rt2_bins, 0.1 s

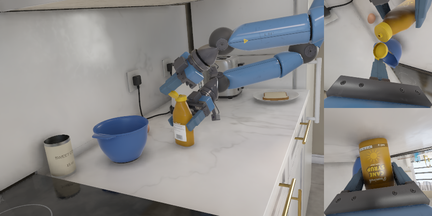R 727 -224 75, 82 38 -42, -42 91 0, 75. L 774 -201 202, 67 -46 -59, 9 83 -55, 0. Camera 1008 679 408, -23 -93 -28, -96 27 -11

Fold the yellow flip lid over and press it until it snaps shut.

0 128 128 128 128 128 128 64 123 126 130 128 128 128 255
